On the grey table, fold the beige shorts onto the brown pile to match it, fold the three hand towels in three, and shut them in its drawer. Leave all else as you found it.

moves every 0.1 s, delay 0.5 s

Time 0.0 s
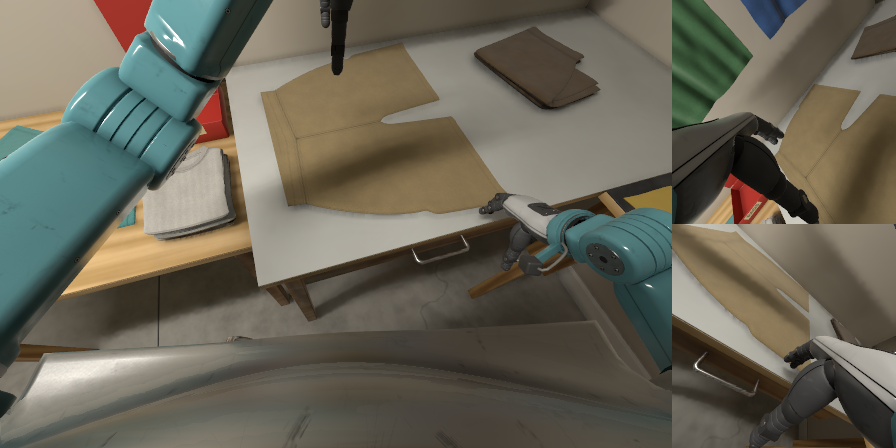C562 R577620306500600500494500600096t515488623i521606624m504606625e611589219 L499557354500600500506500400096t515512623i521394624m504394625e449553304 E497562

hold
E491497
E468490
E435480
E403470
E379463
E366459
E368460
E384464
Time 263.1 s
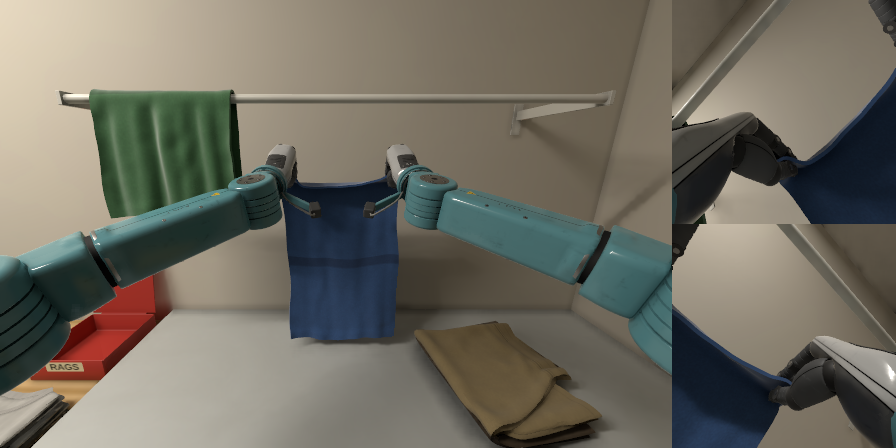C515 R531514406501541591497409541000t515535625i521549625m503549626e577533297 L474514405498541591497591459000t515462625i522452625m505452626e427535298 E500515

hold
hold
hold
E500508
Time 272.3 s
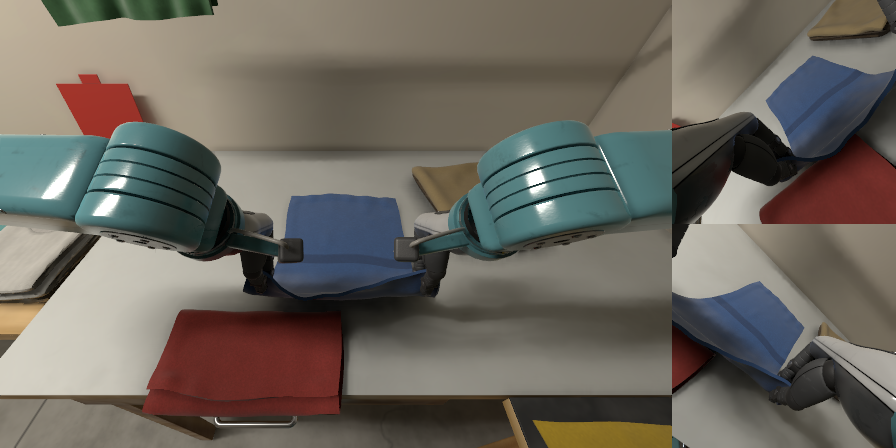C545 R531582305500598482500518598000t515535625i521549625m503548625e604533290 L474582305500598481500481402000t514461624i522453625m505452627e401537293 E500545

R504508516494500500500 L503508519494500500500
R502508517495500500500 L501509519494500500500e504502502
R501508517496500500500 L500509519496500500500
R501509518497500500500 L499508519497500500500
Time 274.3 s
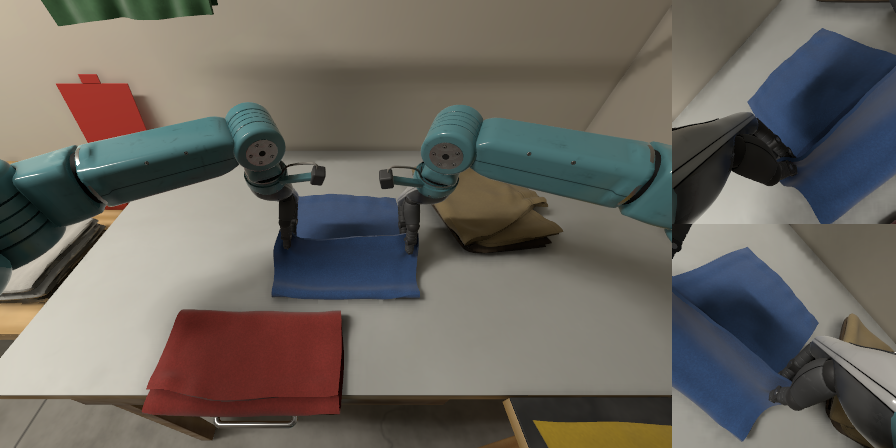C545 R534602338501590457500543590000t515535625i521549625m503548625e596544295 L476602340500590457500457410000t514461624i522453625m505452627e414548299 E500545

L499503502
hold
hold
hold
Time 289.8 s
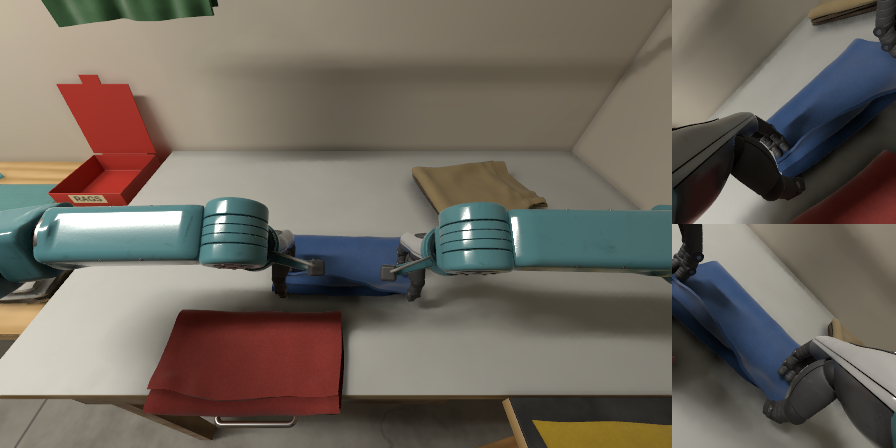C545 R532606318500599489500511599042t515518624i521575625m504576625e605551289 L476606319500599489501489401043t515482624i521424626m505424625e403555293 E500545

R500490492502500500500 L500490491502500500500
R500481493504500500500e500488502 L500481493504500500500
R500477494505500500500 L500476494506500500500e501486504
R500478495505500499500 L500478495506500500500
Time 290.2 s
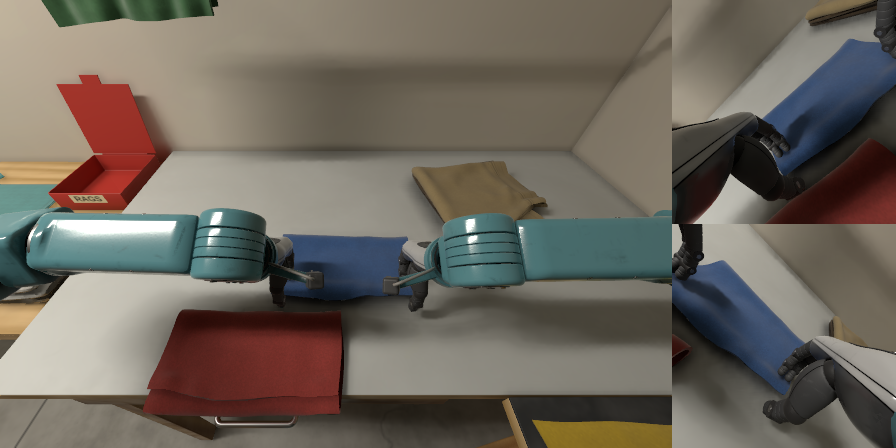C545 R532605313500599489500511599042t515518624i521575625m504576625e606552288 L476605315500599488501488401043t515482624i521424626m505424625e403556292 E500545

R500486497 L500486497
R499495499501500500500
hold
hold
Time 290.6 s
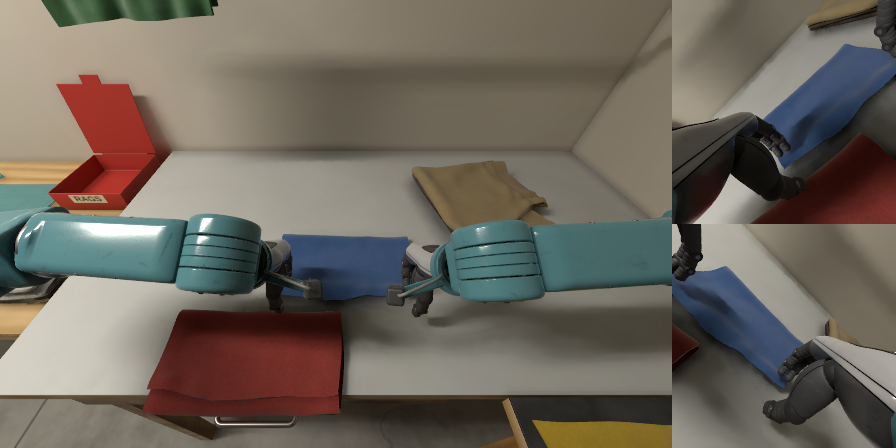C545 R532600310500600493500507600042t515518624i521575625m504576625e606548288 L476600312500600493501493400043t515482624i521424626m505424625e403552293 E500545

R500496504503500500500t500499500i500501500m500501500 L500496503503500500500t500501500i500499499m500499500
R500491508506500499500 L500492506506501501500
R499487511509500499500 L500488510509501501500i500499500
R498485513512500499500 L500485513511500501500
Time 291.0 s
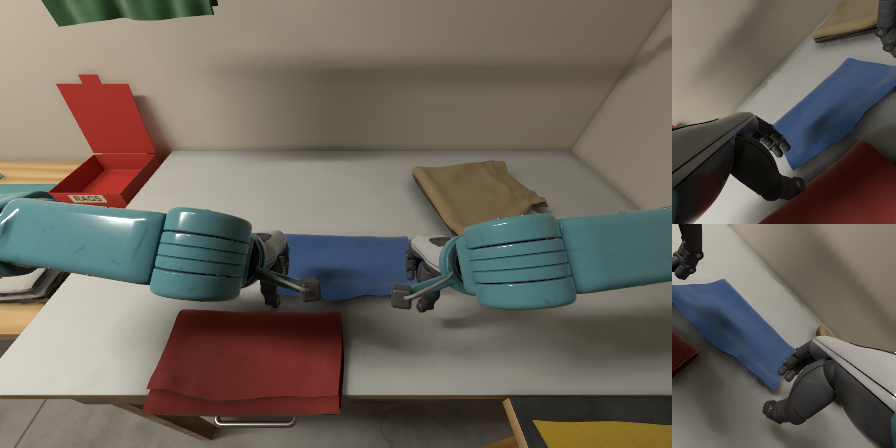C545 R532595309500600497500503600042t515518624i521575625m504576625e606546289 L476595311500600497501497400043t515482624i521424626m505424625e403550294 E500545

R498482516514499499500 L499482515514500501500
R498480519516499499500 L499480516516500501500
R498480519517499499500 L499479517517500501500
R498480519517500499500 L499479518518501501500
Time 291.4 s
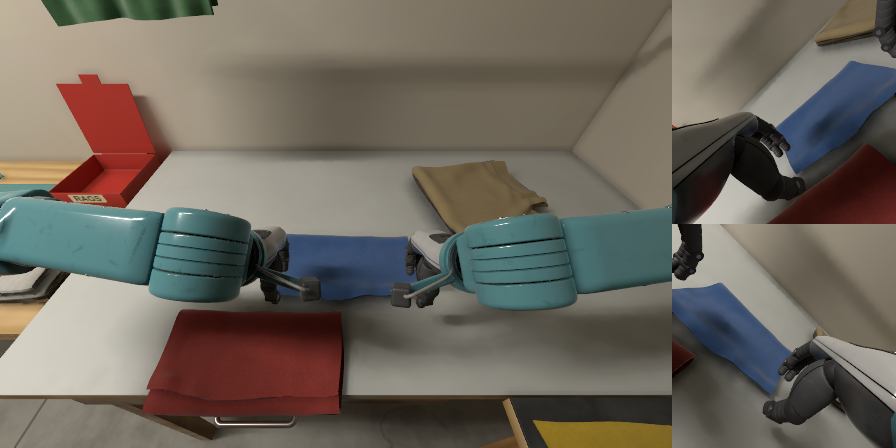C545 R532592312501600503500497600043t515518624i521576625m504576625e605545289 L476593313499600503500503400044t515483624i521424625m505423625e404549294 E500545

R498480519517500498500e495492503 L499480517518501502500e501489501
R498480518518500498500e496492503 L499480517517500502500
R498481517518499499500 L500481516517500501500
R498482517518499499500 L500482516518501501500
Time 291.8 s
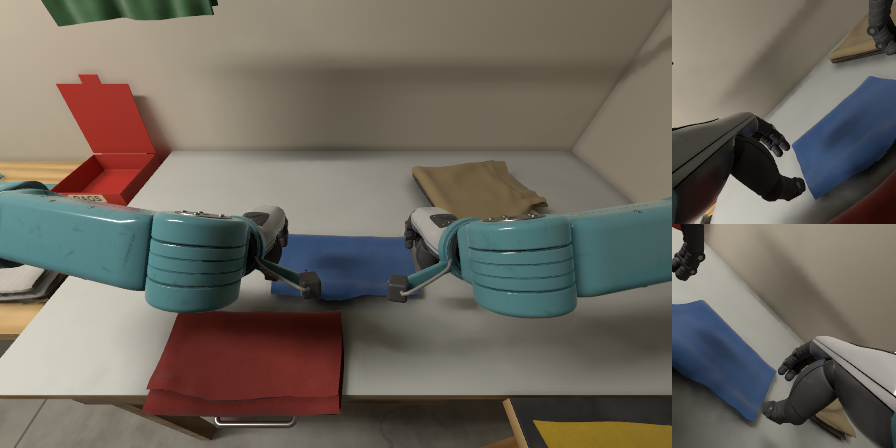C545 R531584320502597524499476597044t515518624i521576625m504577625e604543291 L476584320498597524500524403045t515483624i521423626m505423625e404546295 E500545

R498483516517499498500 L499483516518501501500
R498483516517499498500 L498483516517501502500
R499483516518499499500e499498501 L499483515517502502500
R499484515518498499500e500497501 L500484515517502501500e498495499
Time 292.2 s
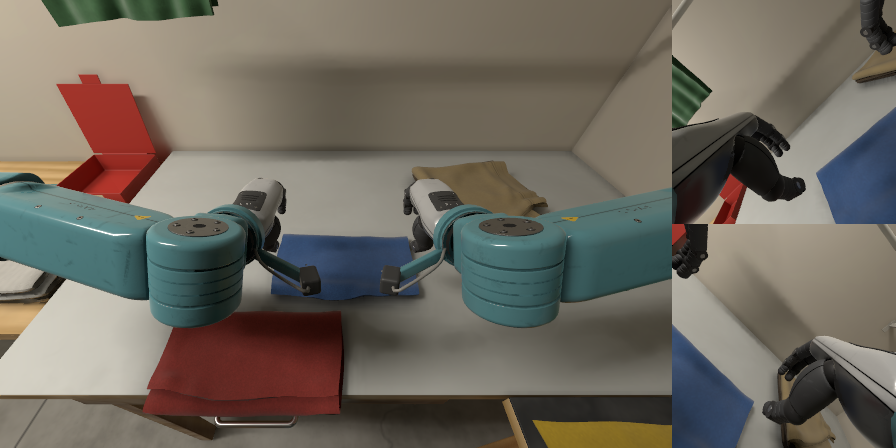C545 R530574330504586551497449586044t515518624i521576625m504577625e602541292 L475574330496586551498551414045t515483624i521423626m505423625e404542295 E500545

R498484515517498498500 L499485515518502501500
R499485515517498498500 L499484515518502502500
R499485514518498498500 L499485514517501502500
R499485514517498499500 L499485514517501501500
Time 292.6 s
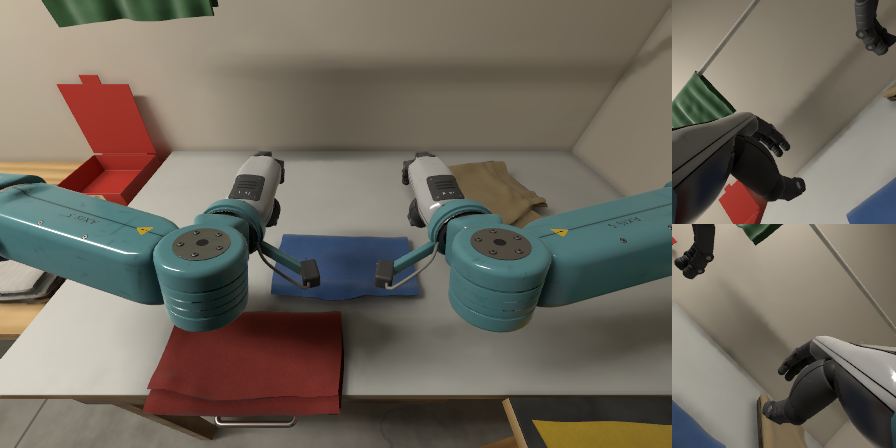C545 R530567337505572569495431572044t515518624i521576625m504577625e601541292 L475567336495572569495569428045t515483624i521423626m505423625e404541295 E500545

R498486514517498499500e497500502 L499486514517502501500e500498500
R498487514517498498500e496500502 L498487514517502502500e500497500
R499487513518499498500e496501502 L499487514518502502500e501500501
R500487513518499499500e496502502 L500487513518502501500e503502502
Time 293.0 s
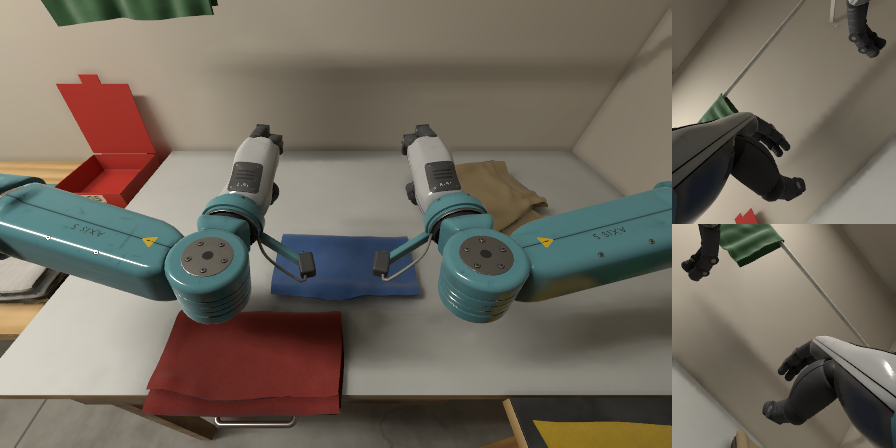C545 R529558344504549587491413549044t515518624i521576625m504577625e601540292 L475558344495549587491587451045t515483624i521423626m505423625e403540294 E500545

R499488513517498499500e495502503 L499488512517502501500
R499488512517497498500 L499488512517502502500
R499488512517497498500 L499488512517503502500
R500489512517497499500 L499488512517503501500
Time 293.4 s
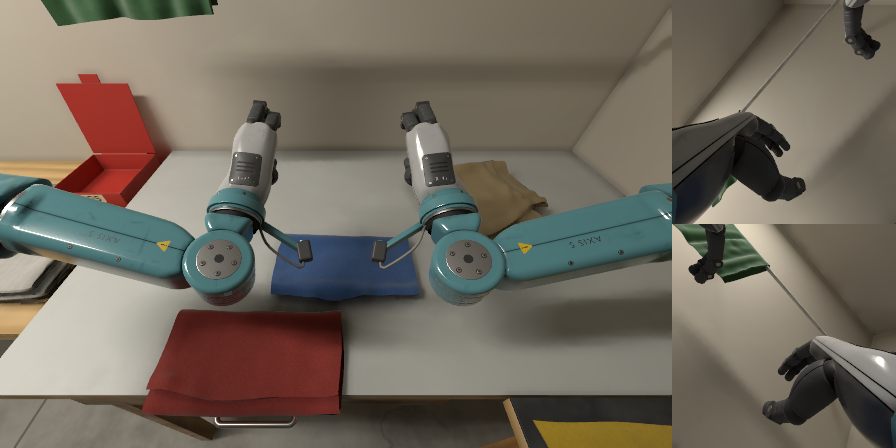C545 R528552350502528596488405528044t515518624i521576625m504577625e600541293 L474552350497528596488595471045t515483624i521423626m505423625e403540294 E500545

R500489512517497499500 L498488512517503501500
R499489512517497498500e490500505 L499489512517503501500e503510502
R499489511517497498500 L499490512517503502500
R500489511517497499500 L498490512517503502500
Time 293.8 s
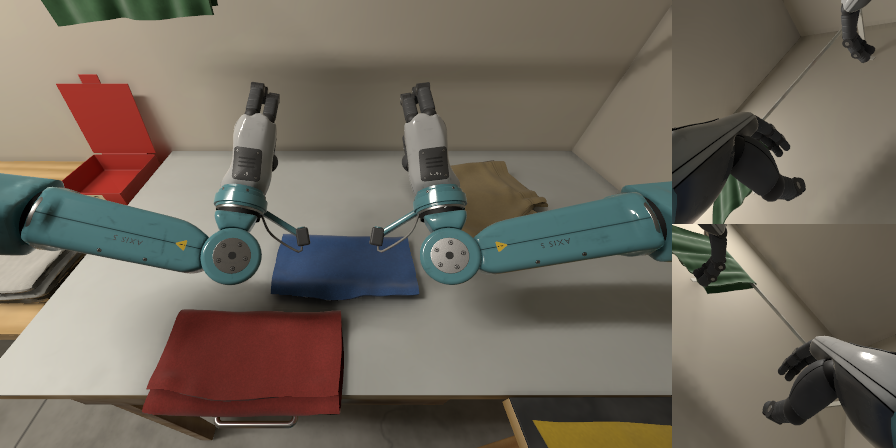C545 R528546355500502600485401502044t515518624i521576625m504577625e598542294 L474546355499502600485599497045t515483624i521423626m505423625e404541295 E500545

R500490511517497499500 L499490511517503501500
R500490511517497499500e489512504 L499490510517503501500
R500491510515497498500 L499491509516503501500
R500492508514498499500 L499492509514503501500e511511503
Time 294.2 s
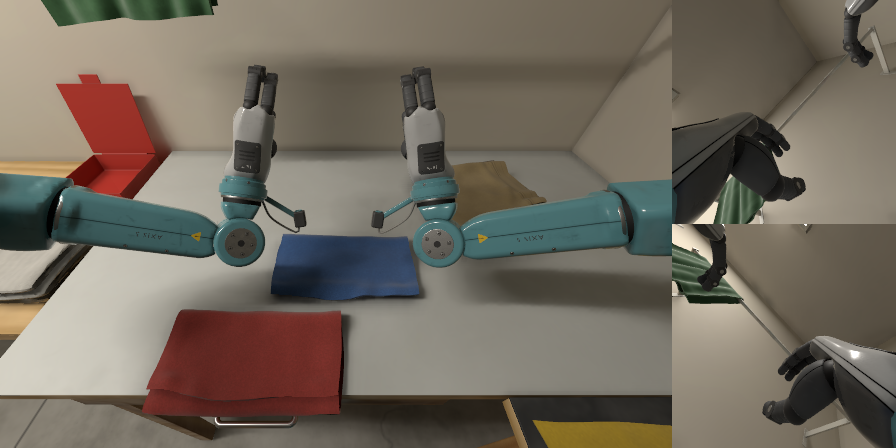C545 R527540360495477597484404477044t515518624i521576625m504577625e594543296 L474540360504477597484596523045t515483624i521423626m505423625e406544296 E500545

R500493507512498499500 L499494507511502501500
R499495506509498499500 L498496506509501501500
R500496504507499499500 L500495504507501501500
R501497502505500500500 L500497503505501501500
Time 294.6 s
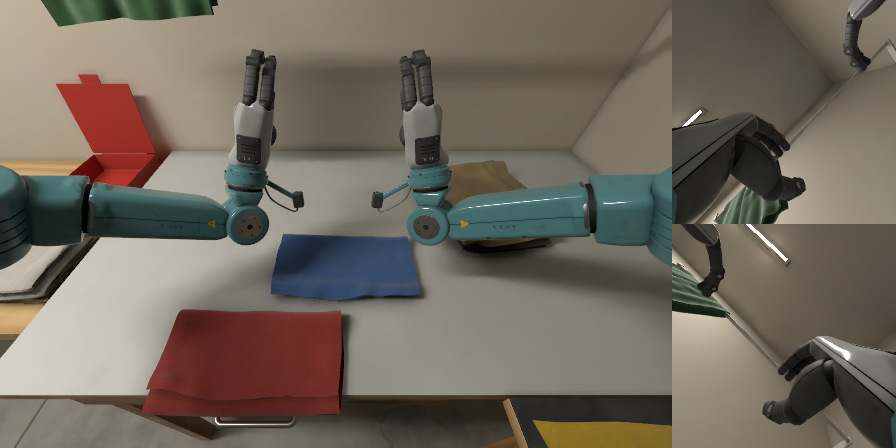C545 R527535365490453588484414452044t515518624i521576625m504577625e589547298 L473534365509453588483586548045t515483624i521423626m505423625e412546298 E500545

R500498501503500500500e498505500 L500498501503501500500
hold
L500500500
hold
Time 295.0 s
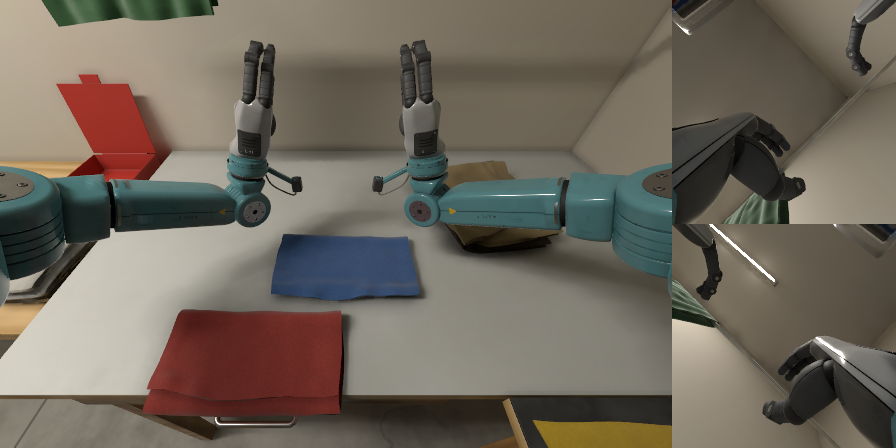C545 R527531367486439578484424437044t515518624i521576625m504577625e584548300 L473531367513439578484577562045t515483624i521423626m505423625e416549299 E500545

hold
B500506500
B501516500
B502527500
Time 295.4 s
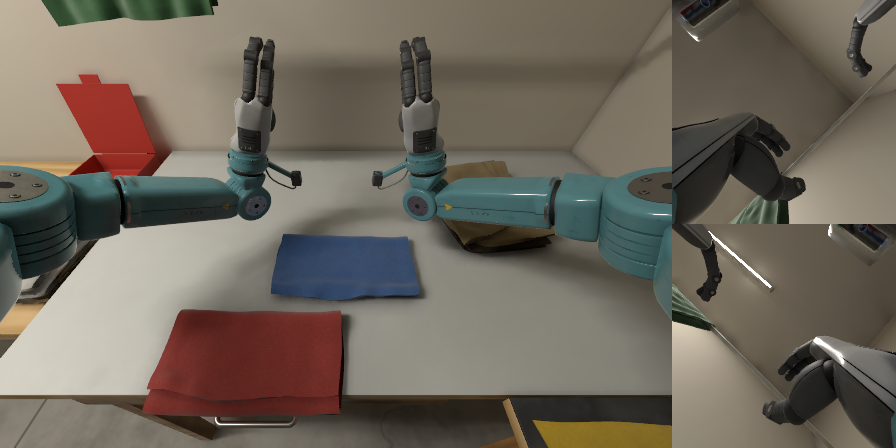C545 R527531368486437576484425435044t515518624i521576625m504577625e583550300 L473531368514437576484575564045t515483624i521423626m505423625e417550300 E500545

B503538500
B504547500
B505553499
B506558499
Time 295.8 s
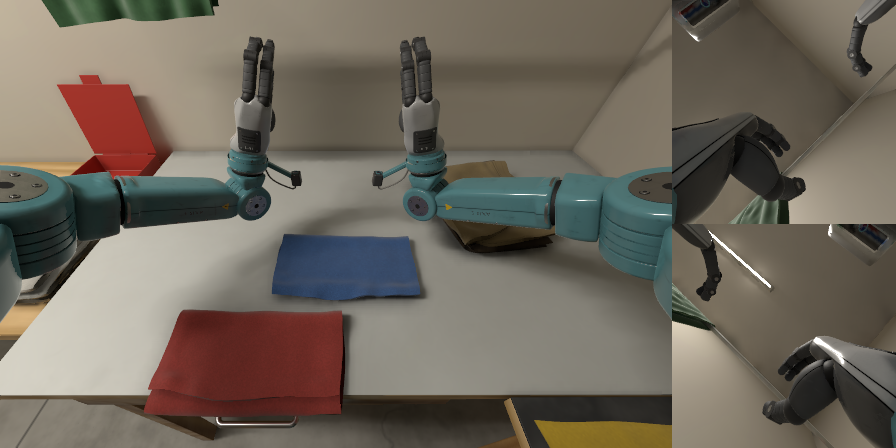C545 R527531368486437576484425435044t515518624i521576625m504577625e583550300 L473531368514437577484575564045t515483624i521423626m505423625e416550300 E500545

B506562500
B505564500
B505563500
B505560500
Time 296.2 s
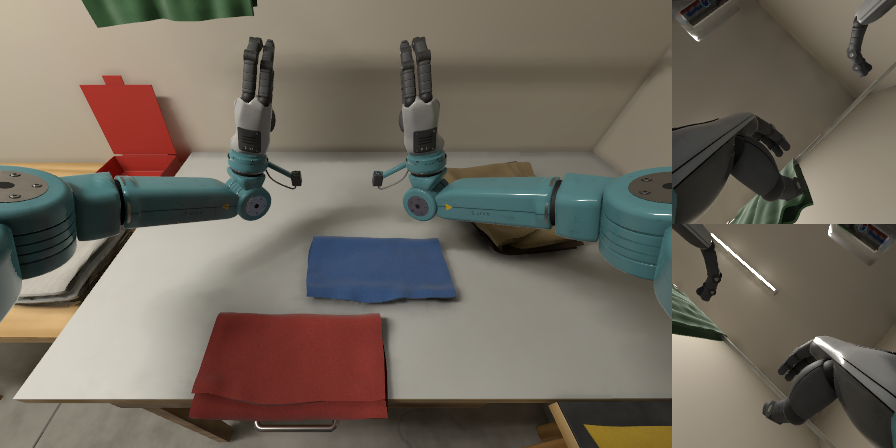C545 R527531368486437576484425435044t515518624i521576625m504577625e586550300 L473531368513437577484575564045t515483624i521423626m505423625e420550299 E500545

B505555499
B505548499
B504540500
B503531500
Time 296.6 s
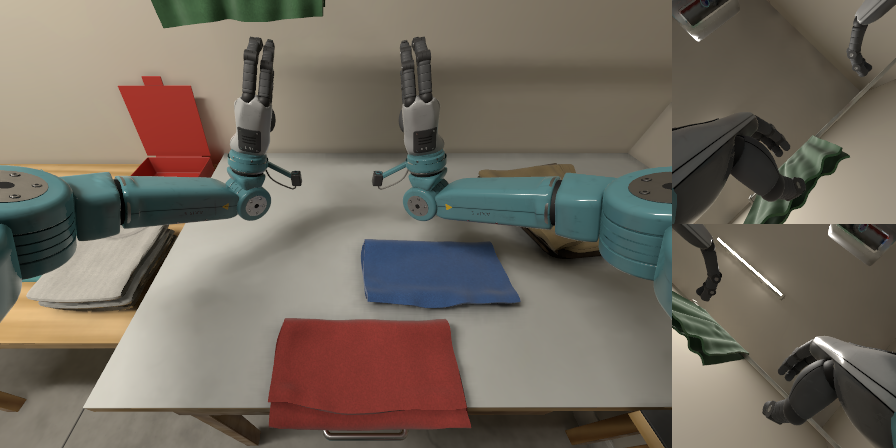C545 R527531368486437576484425435044t515518624i521576625m504577625e584550300 L473531368513437577484575564045t515483624i521423626m505423625e417550300 E500545

B502520500
B500509500
hold
hold
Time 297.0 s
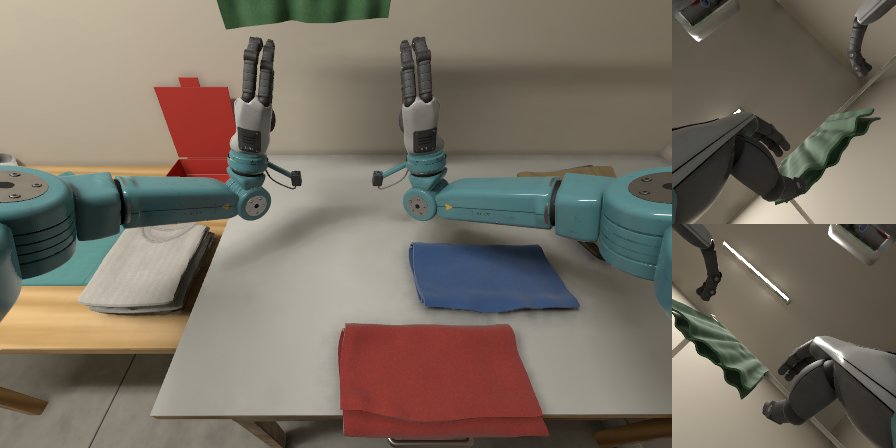C545 R527531368486437576484425435044t515518624i521576625m504577625e584550300 L473531368513437577484575564045t515483624i521423626m505423625e417550300 E500545

hold
hold
hold
hold
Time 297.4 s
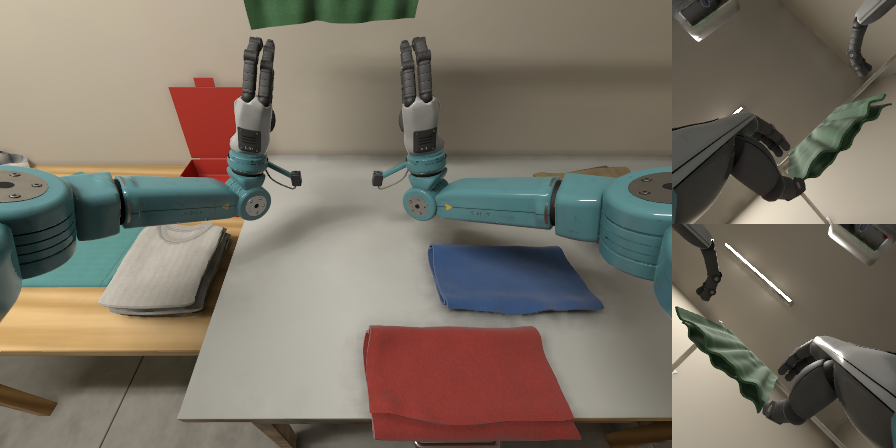C545 R527531368487437576484425435044t515518624i521576625m504577625e583550300 L473531368514437577484575564045t515483624i521423626m505423625e417550300 E500545

R499499503 L500499503
R497497506 L499498506
R496496509 L498497509
R496494511 L498496510
R495492513 L498495511
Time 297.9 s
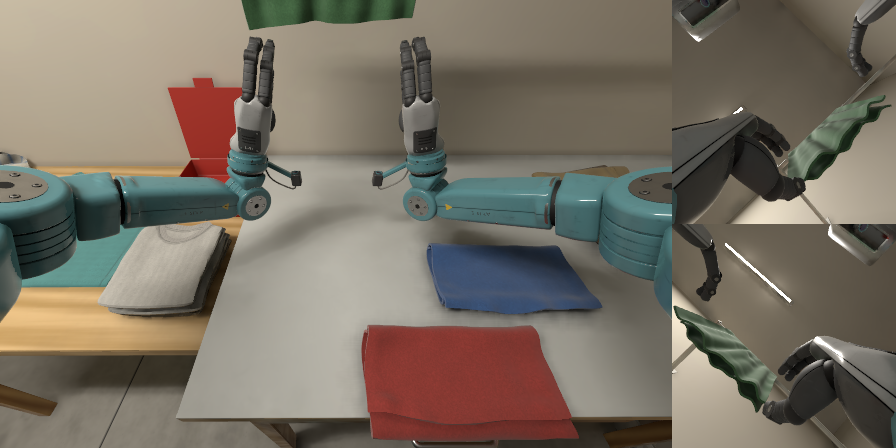C545 R527531368486437576484425435044t515518624i521576625m504577625e583550300 L473531368513437577484575564045t515483624i521423626m505423625e417550300 E500545

R494490513 L498493512
R494489512 L498492511
R496489510 L498491509
R497488507 L499490507500499500500
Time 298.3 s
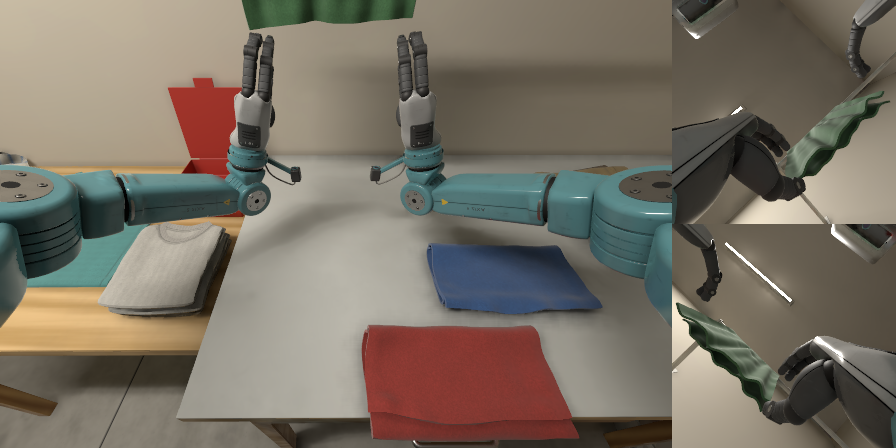C545 R525528372486437576484425435044t515518624i521576625m504577625e580550301 L472529372514437576484575564045t515483624i521423626m505423625e419550300 E500545

R499487505 L499489505
R499485503 L500488503
R500484501 L499486501
R500484500 L500485500
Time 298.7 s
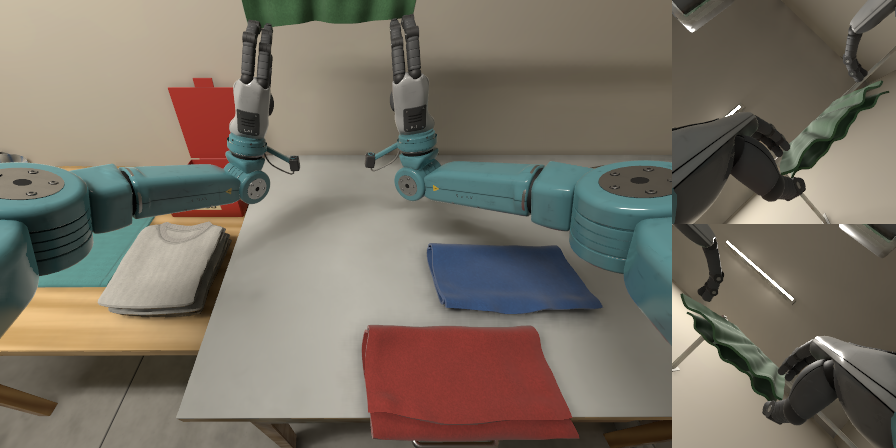C545 R523524376486437576484425435044t515518624i521576625m504577625e575549303 L471526376514437576484575564045t515483624i521423626m505423625e421549301 E500545

R500484500 L500485500
R500485499 L500486499
R500487498 L500488498
R500489496500499500500 L500490496
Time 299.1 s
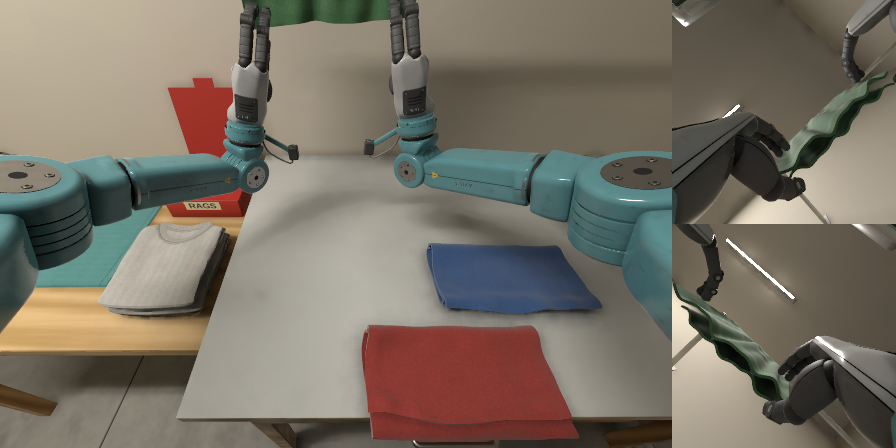C545 R522518378486437576484425435044t515518624i521576625m504577625e575546303 L471521377513437577484575564045t515483624i521423626m505423625e421547301 E500545

R500492495e505491499 L500491495
R500494495 L500494496e496492499
R500496497 L500496497
R500498499
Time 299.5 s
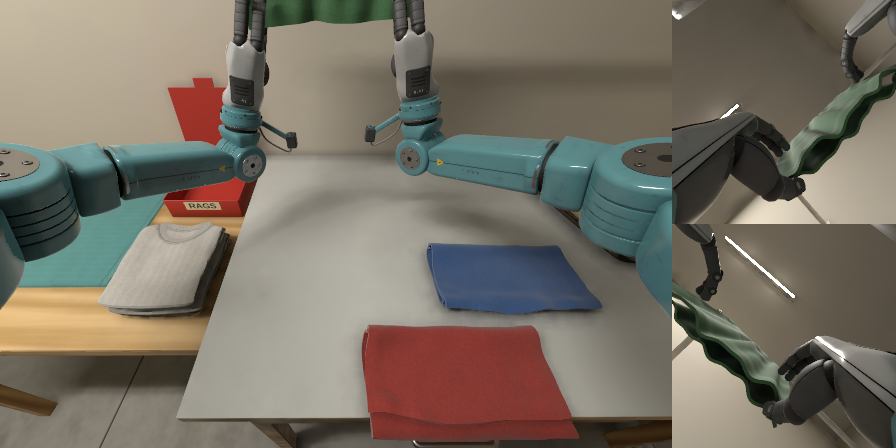C545 R522511377486437576484425435044t515518624i521576625m504577625e577543303 L471514377513437577484575564045t515483624i521423626m505423625e419544301 E500545

L500499499
hold
L500500500
hold
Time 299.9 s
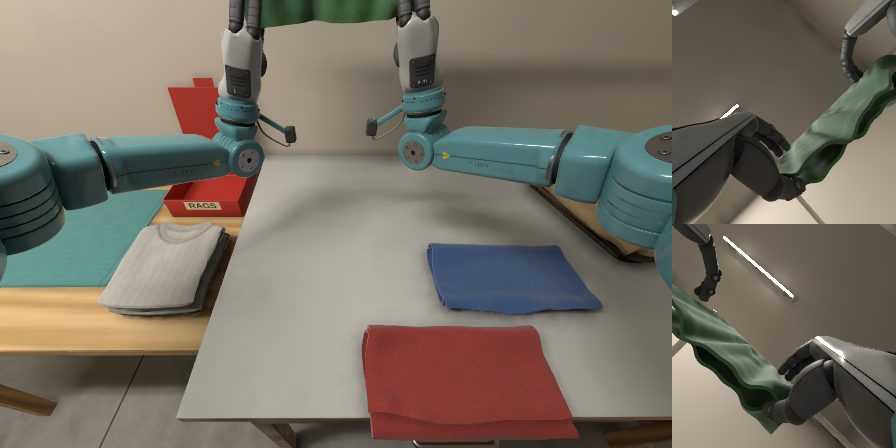C545 R522509375486437576485425436044t515518624i521576625m504577625e579540302 L471512375513437577484575564045t515483624i521423626m505423625e418540301 E500545

R500500500
hold
hold
hold
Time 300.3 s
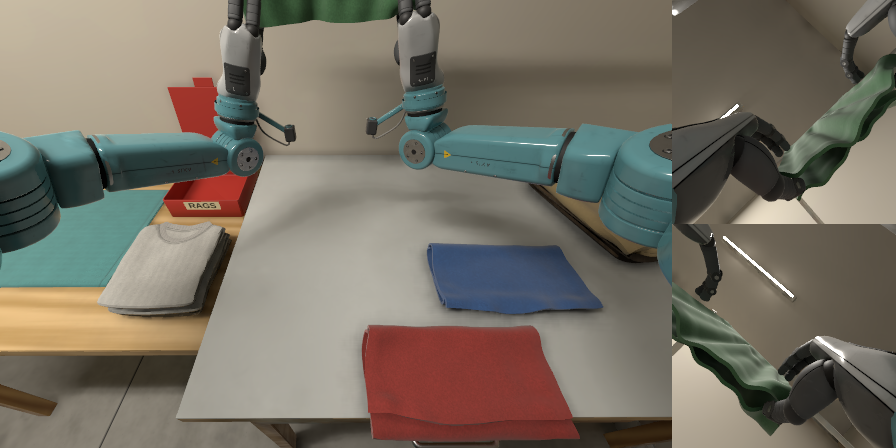C545 R522508375486437576485425435044t515518624i521576625m504577625e579539302 L471512375513437577484575564045t515483624i521423626m505423625e417540300 E500545

R501501500t500501500i500499500m500499500 L500501500t500499500i500502500
R501502500t500505500i500495500m500495500 L500502501t500495500i500506500m500504501
R500502500 L499502501
R500502501t500505500i500496500m500495500 L499502501t500495500i500506500m500504500
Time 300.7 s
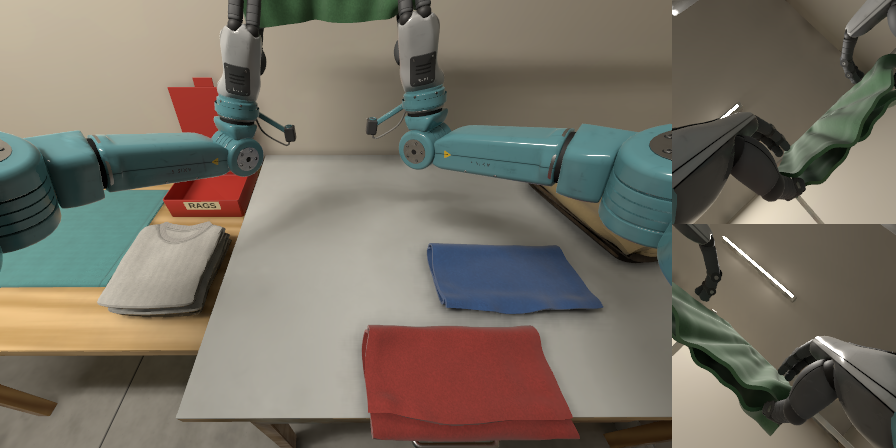C545 R522508375486437576485425435044t515518624i521576625m504577625e579539302 L471512375513437577484575564045t515483624i521423626m505423625e417540300 E500545

R500502501t500504500i500496500m500495500 L499502501t500496500i500506500m500506500
R500502500t500504500i500496500m500495500 L500502502t500496500i500506500
R501502500t500504500i500496500m500495500 L500502502t500496500i500506500m500505500
R501503501t500504500i500496500m500495500 L500502501t500496500i500506500m500505500
Rt500504500i500496500m500495500 L500502501t500496500i500506500m499505500
